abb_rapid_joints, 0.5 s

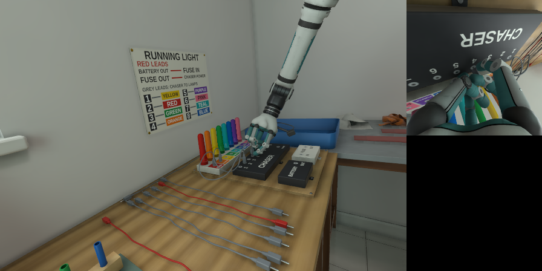R joints 33 46 101 53 42 -114, 596 -187 53, 35 42 -84, 70 48 53, 18, tips 0 29 99, 19 -6 146, 6 -9 116, -5 -10 115, -20 -6 146. Torso joints 659. Base. Camera 308 489 319, 59 -77 -24, -80 -58 -13
MoveAbsJ [33.1,46.1,100.9,53.3,42.3,-113.8], vmax, fine, tool0;
g_MoveTo 17.8;
Set_thumb [0.0,28.6,98.8];
Set_index [19.2,-6.2,146.2];
Set_middle [5.8,-9.1,116.3];
Set_ring [-5.5,-9.9,115.5];
Set_little [-19.5,-6.3,146.3];
Set_torso [659.4];
Set_base [0.0,0.0,0.0];

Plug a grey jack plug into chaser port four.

MoveAbsJ [27.0,42.7,100.1,31.8,37.2,-89.7], vmax, fine, tool0;
g_MoveTo 19.0;
Set_thumb [0.0,27.6,100.0];
Set_index [19.0,-6.3,146.2];
Set_middle [-5.2,-11.0,106.3];
Set_ring [5.6,-10.6,105.4];
Set_little [-19.3,-6.2,146.3];
Set_base [0.0,-0.1,0.0];
